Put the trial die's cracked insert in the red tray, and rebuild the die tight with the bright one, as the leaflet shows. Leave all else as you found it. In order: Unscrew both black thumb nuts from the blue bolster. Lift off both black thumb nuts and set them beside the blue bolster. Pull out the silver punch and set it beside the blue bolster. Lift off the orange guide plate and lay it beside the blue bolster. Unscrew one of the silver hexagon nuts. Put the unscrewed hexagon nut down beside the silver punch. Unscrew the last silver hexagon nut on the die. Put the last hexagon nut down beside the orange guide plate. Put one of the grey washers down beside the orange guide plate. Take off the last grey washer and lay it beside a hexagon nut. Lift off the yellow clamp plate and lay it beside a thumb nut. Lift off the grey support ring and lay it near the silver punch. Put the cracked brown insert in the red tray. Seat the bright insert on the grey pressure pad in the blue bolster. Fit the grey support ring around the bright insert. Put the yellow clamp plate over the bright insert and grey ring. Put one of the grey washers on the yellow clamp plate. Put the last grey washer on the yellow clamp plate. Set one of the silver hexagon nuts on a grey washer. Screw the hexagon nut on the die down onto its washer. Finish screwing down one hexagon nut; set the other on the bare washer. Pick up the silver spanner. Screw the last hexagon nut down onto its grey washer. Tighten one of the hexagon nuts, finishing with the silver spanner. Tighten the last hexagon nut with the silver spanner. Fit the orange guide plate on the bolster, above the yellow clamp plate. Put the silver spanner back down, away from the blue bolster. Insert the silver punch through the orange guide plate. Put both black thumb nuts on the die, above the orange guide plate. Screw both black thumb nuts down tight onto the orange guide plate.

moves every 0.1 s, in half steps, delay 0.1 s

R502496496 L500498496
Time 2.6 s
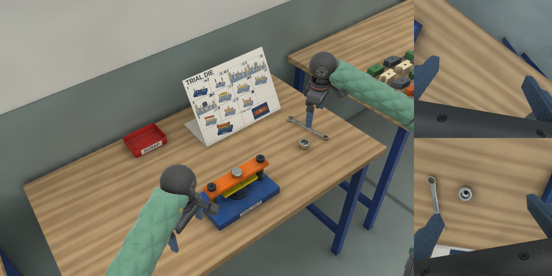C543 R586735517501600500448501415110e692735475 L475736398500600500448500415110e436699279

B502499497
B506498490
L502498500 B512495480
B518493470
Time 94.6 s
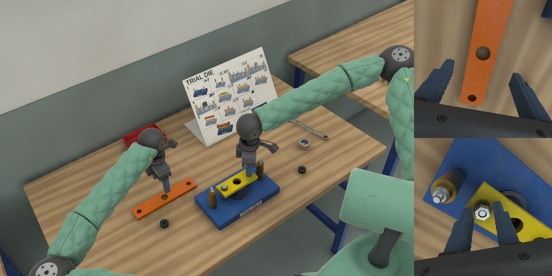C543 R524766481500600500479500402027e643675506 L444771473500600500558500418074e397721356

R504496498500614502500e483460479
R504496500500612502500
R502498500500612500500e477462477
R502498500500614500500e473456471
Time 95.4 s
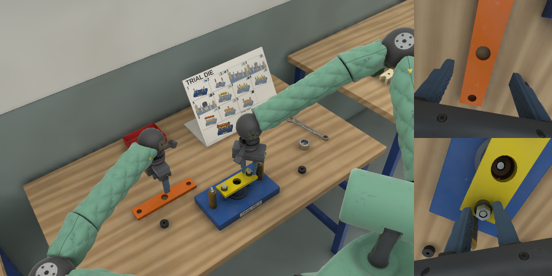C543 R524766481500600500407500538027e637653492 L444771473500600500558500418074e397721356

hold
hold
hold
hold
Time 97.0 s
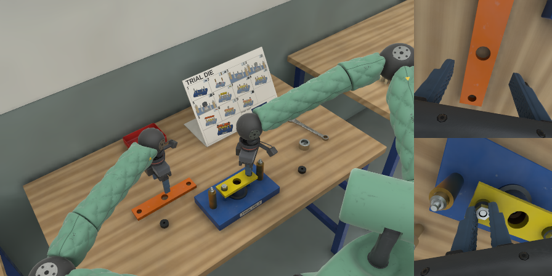C543 R524766481500600501479500402016e643674505 L444771473500600500558500418074e397721356

R502498498500392500500
R502498498500392500500e495546520
R502498496500392498500
R502498496500392498500e493540516
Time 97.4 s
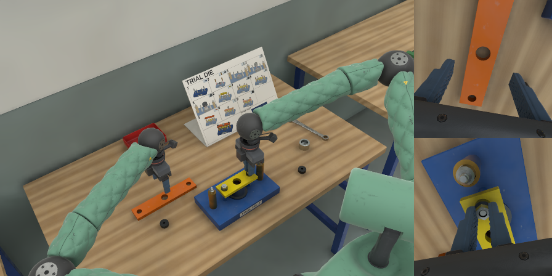C543 R524766481500600500558500419016e644683509 L444771473500600500558500418074e397720356

R502498496498394500500
R502498496498392500500e495542516
R502498496500392500500
R502498496500392500500e495540514
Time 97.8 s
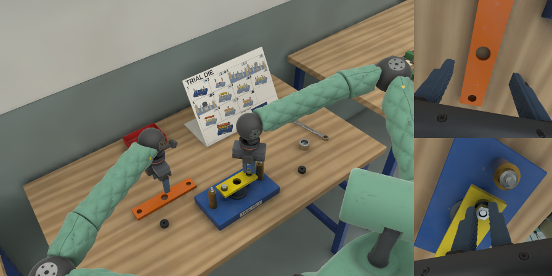C543 R524766481500600501599500488016e645690512 L444771473500600500558500418074e397721356

R502498496498392500500
R502498496498392498500e493536512
R502498496500392498500
R502498496500390500500e494534510
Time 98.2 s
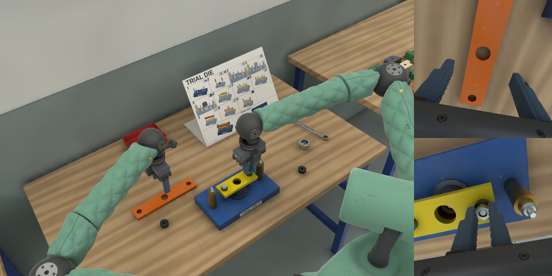C543 R524766481500600500576500565016e645697514 L444771473500600500558500418074e397721356

R502498496498392500500
R502498496500410500500e494528508
R502498496500450500500
hold
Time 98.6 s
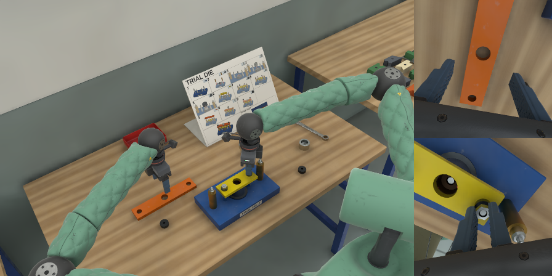C543 R524766481500600501515499599016e645702516 L444771473500600500558500418074e397721356

hold
R502498496498502500511
hold
R502498496500500500500
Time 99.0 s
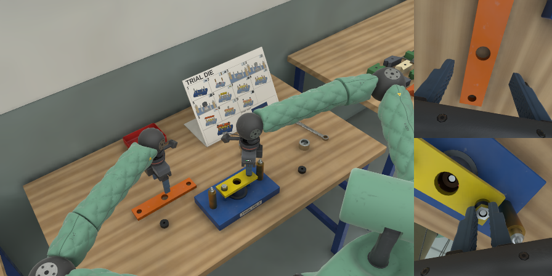C543 R524766481500600500513500599026e645702516 L444771473500600500558500418074e397721356

hold
R504498500500504500500
R504498500500538500500
R502496500500582500500e494488498
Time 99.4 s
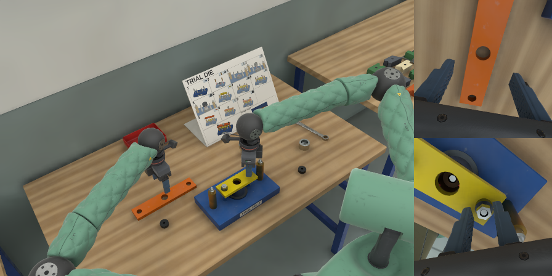C543 R524766481500600500517500599027e645703516 L444771473500600500558500418074e397721356

R502496498500604500500
R502496498500606502500e494478494
R502498498500608502500
R504496498500610500500e492478494
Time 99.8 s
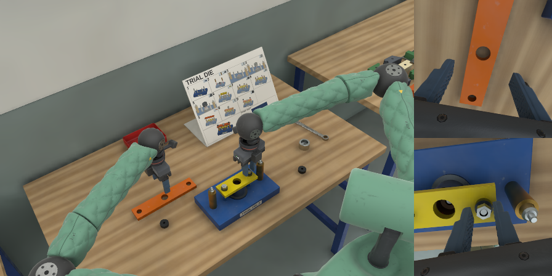C543 R524766481500600500581500559027e645698515 L444771473500600500558500418074e397721356

R502498500500610500500
R502496500500610500500e490476492
R502496500500610500500
R502496498500610500500e488470489
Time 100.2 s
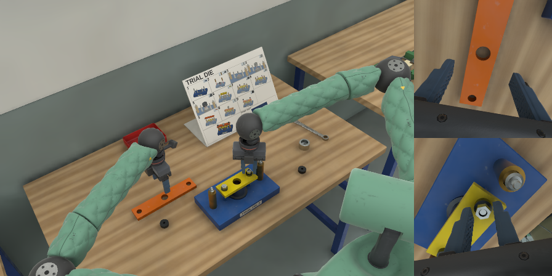C543 R524766481500600500598500479027e645691513 L444771473500600500558500418074e397721356

R504498498500608500500
R504496498502608502500e490474490
R502498500502610502500e488472489
R502496500500608500500e487470487
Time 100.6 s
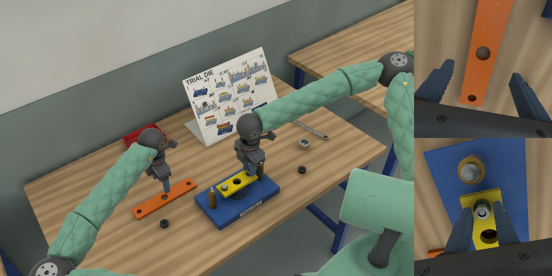C543 R524766481500600501550501414027e644684510 L444771473500600500558500418074e397721356

R502496498498608500500
R504498498500608500500e487472487
R504498500500608502500e485464483
R502496500500610502500
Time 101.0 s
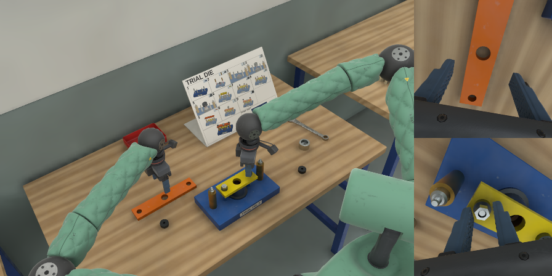C543 R524766481500600500470500405027e643676506 L444771473500600500558500418074e397721356

R502496498500612500500e481466481
R502498498500612500500e479460477
R502496500500614500500
R504496500500612500500e477458473
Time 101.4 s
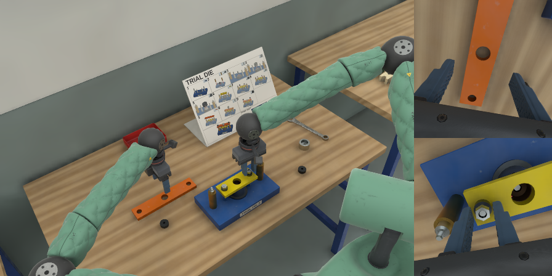C543 R524766481500600500408500461027e641665500 L444771473500600500558500418074e397721356

R504498498502612502500
R502496498502612502500e471454467
R502496500500606502473
R502496500500566500500
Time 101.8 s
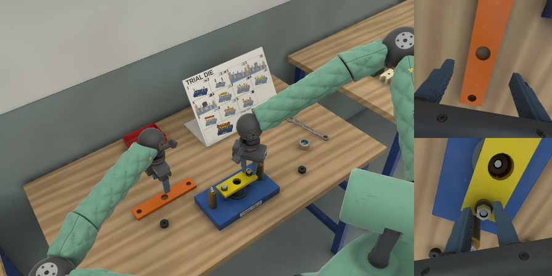C543 R524766481500600500410500544027e637654493 L444771473500600500558500418074e397721356

R502498498500522500500
R504498498
R504498498500492500500
R504498498500452500500e499532524
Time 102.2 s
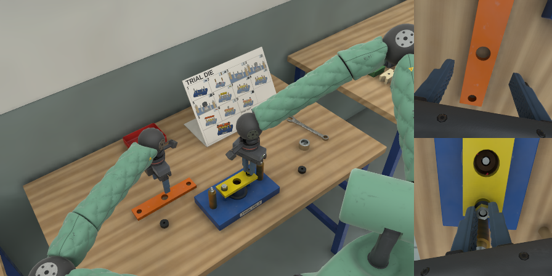C543 R524766481500600500420500560016e636650490 L444771473500600500558500418074e397721356

R504498498500406500500e508554540
R504498498500386500500
R502498498498386500500e508566546
R502498498500386498500
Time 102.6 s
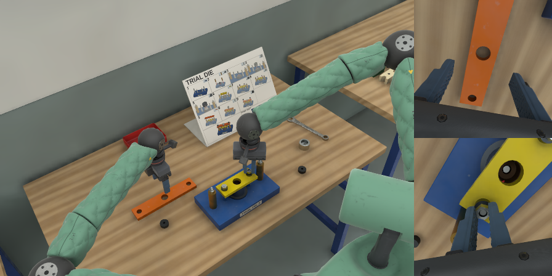C543 R524766481500600500400500497016e639658496 L444771473500600500558500418074e397721356

R502498498500384500500e502562538
R502498498500384500500
R502498498500386498500e501556530
R502498498500388498500
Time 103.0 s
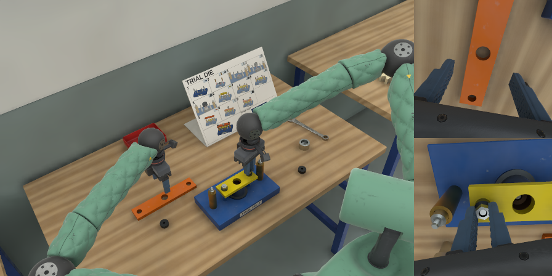C543 R524766481500600500439500421016e642669503 L444771473500600500558500418074e397720356

R502498498500390500500e499552526
R502498498500390500500
R502498498500392498500e495546522
R502498498500390498500e495544520
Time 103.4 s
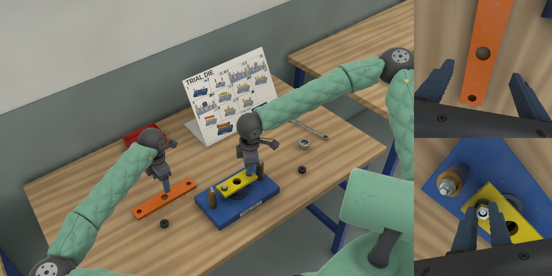C543 R524766481500600500518500402016e644679508 L444771473500600500558500418074e397721356

R502498496500392500500e495542518
R502498496500392500500
R502498496500390500500e495544516
R502498496498394500500
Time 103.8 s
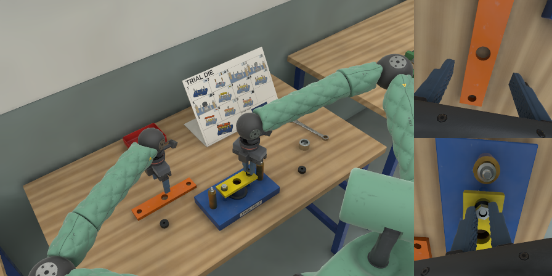C543 R524765481500600501585500447016e645687511 L444771473500600500558500418074e397721356

R502498496498392498500e491538514
R502498496500392500500
R502498496500390500500e495540514
R502498496500392500500e493538512
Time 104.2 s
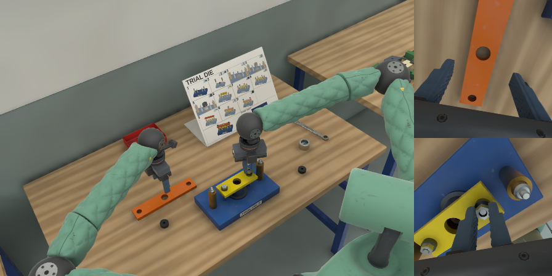C543 R524765481500600501596500526016e645694513 L444771473500600500558500418074e397721356

R502498496498390500500e494534510
R502498496498394500500
R502498496500392500500e492536510
R502498496500406500500
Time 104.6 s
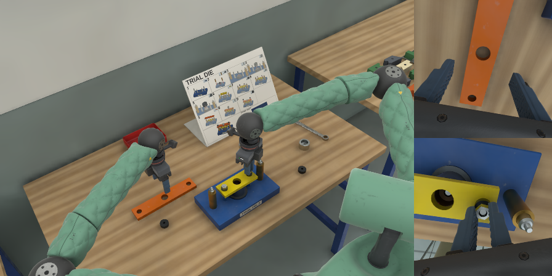C543 R524765481500600500545500589016e645700515 L444771473500600500558500418074e397721356

R502498496500446500500
hold
hold
R502498496498500500511
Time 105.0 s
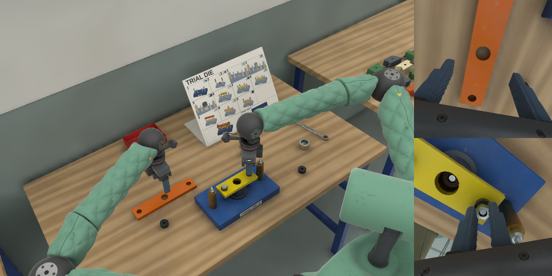C543 R524765481500600501513499599016e645703516 L444771473500600500558500418074e397721356

hold
hold
hold
R502498498500502500500
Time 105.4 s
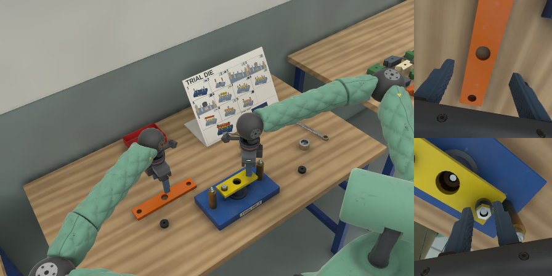C543 R524765481500600500512500599027e645704516 L444771473500600500558500418074e397721356

R502498500500534500500e492492498
R502496500500578500500
R504496498500602500500e494482496
R504498498500610500500
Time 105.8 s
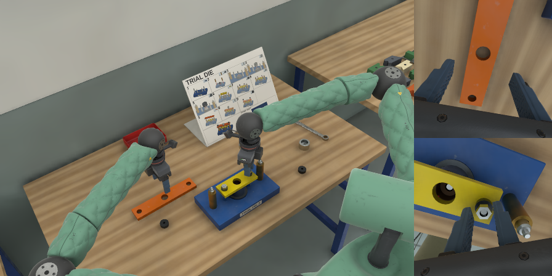C543 R524766481500600500550500587027e645701515 L444771473500600500558500418074e397721356

R502496500500606500500e492478494
R502498500500608500500
R502496498502608500500e492478494
R504498498502608500500
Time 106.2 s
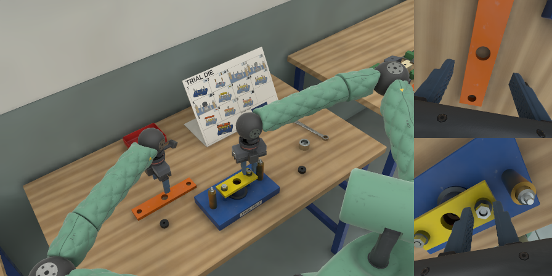C543 R524766481500600500597500523027e645695514 L444771473500600500558500418074e397721356

R502496500500610502500e492476492
R502498500500608502500
R504496498500606500500e490474492
R502498498500608500500
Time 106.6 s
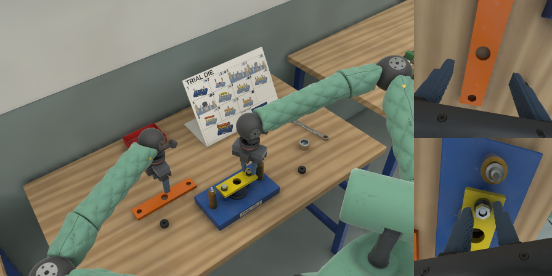C543 R524766481500600500583500444027e645688511 L444771473500600500558500418074e397721356

R502496500500610500500e489468487
R502498498500608502500
R504496498500610502500e487470485
R504496500500606500500
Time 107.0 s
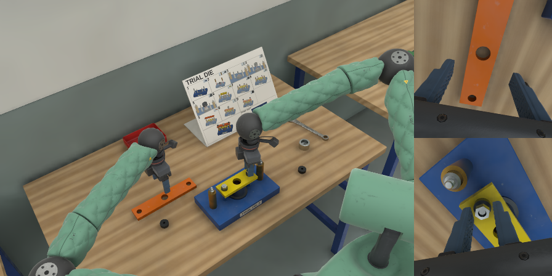C543 R524766480500600500513500401027e644680508 L444771473500600500558500418074e397721356

R502496500500610500500e485468485
R502498500500612500500
R502496498500614502500e485464481
R502496498500614502500e481458477
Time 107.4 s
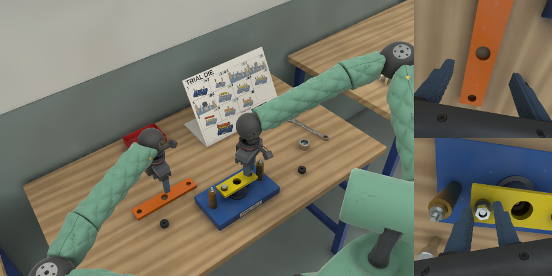C543 R524766481500600500435500424027e642672504 L444771473500600500558500418074e397721356

R504496498500614500500
R504496500500612500500e477460475
R502498500500614502500
R502496500502616502500e471454467
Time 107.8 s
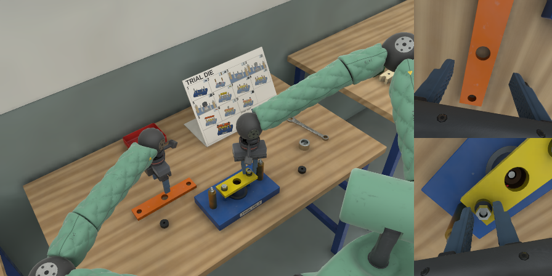C543 R524765481500600500400500500027e640661498 L444771473500600500558500418074e397721356

R504498498500610500473e470454465
R504496498500568500500
R504496500500526500500
hold
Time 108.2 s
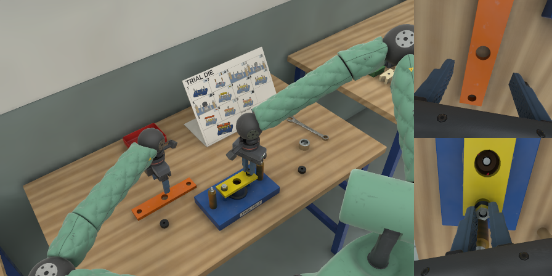C543 R524766481500600500420500560016e636650490 L444771473500600500558500418074e397721356

R504496500500494500500
R504496498500454500500
R504496498500410500500e506554540
R504496498500390500500
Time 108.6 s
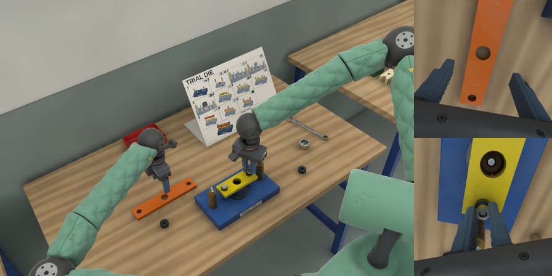C543 R524766481500600500409500541016e637653492 L444771473500600500558500418074e397721356

R504496498500384500500e508564544
R502496498500382500500
R502496498500388500500e502560536
R502496498500388500500
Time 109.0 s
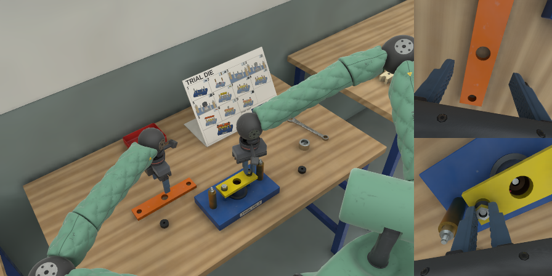C543 R524766481500600500410500456016e641664500 L444771473500600500558500418074e397720356

R502496498500388498500e499554530
R502496498500390498500e497548526
R502496498500390500500e497548524
R502496498500390500500
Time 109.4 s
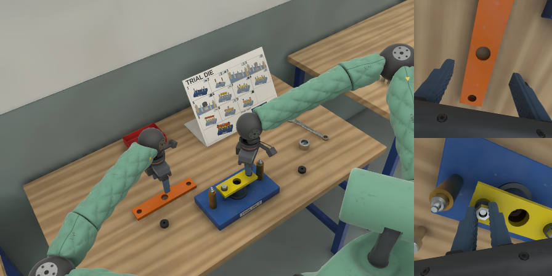C543 R524765481500600500474500403016e643674505 L444771473500600500558500418074e397720356

R502496498500390500500e497550522
R502496498500392500500
R502496496500392500500e493540516
R502496496500390498500
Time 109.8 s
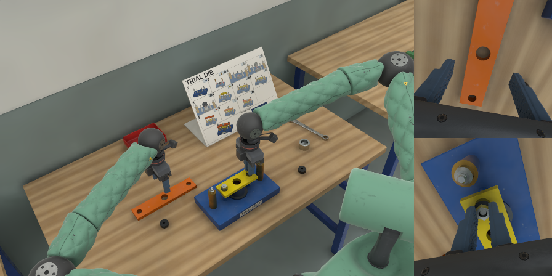C543 R524765481500600500554500416016e645684510 L444771473500600500558500418074e397721356

R502496496500392500500e493542516
R502496496500394500500
R502496496500392500500e493540514
R502496496498392500500
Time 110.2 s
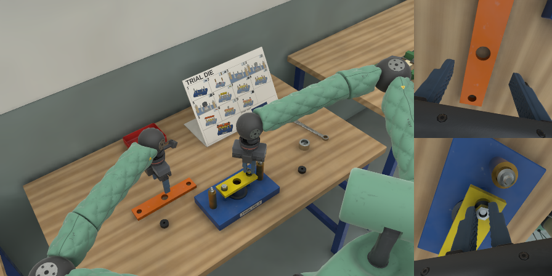C543 R524765481500600501599500483016e645691512 L444771473500600500558500418074e397721356

R502496496498390500500e493538512
R502496496500390500500
R502496496500392500500e492534510
R502496496498392498500
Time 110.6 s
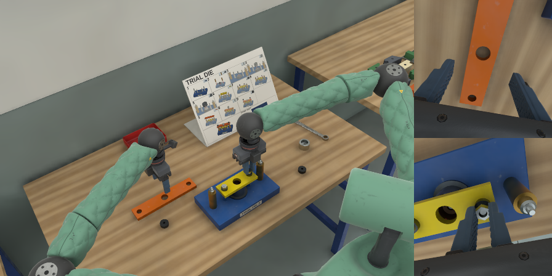C543 R524765481500600501578500562016e645697514 L444771473500600500558500418074e397721356

R502496496500394498500e492532510
R502496496500402500500
R502496496500440500500
hold
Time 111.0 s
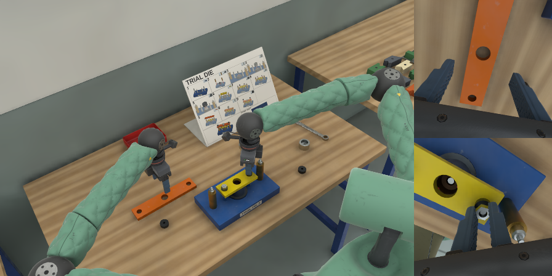C543 R524765481500600501516499599016e645703516 L444771473500600500558500418074e397720356

hold
R502498498500500500500
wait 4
R502498498500500500511
hold
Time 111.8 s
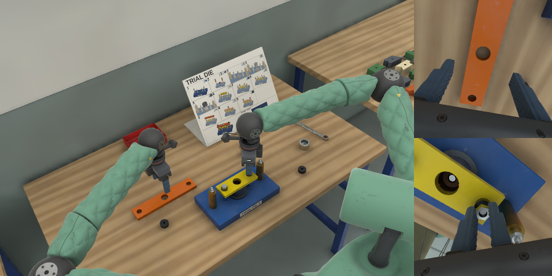C543 R524765481500600501512499599016e645704516 L444771473500600500558500418074e397720356

hold
hold
hold
hold
R504496500500522500500
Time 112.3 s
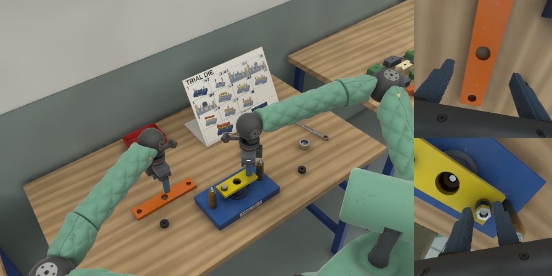C543 R524765481500600501512499599027e645704516 L444771473500600500558500418074e397720356

R504496498500564500500
R502496496500596502500e494484496
R502496496500608502500
R502496498500608500500e494480496
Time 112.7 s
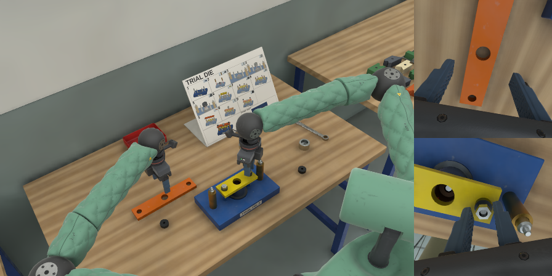C543 R524765481500600500553500585027e645702516 L444771473500600500558500418074e397721356

R502498500500608500500
R502496500500608502500e494478494
R504498500500608502500
R502496498500608500500e494476494
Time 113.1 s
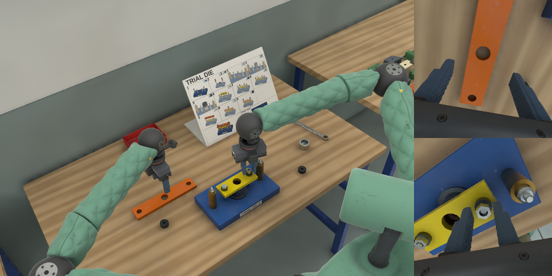C543 R524765481500600500598500519027e645696514 L444771473500600500558500418074e397720356

R502498498500610500500
R502496500500608500500e490474492
R504498500500610500500
R504496500500610500500e490472490
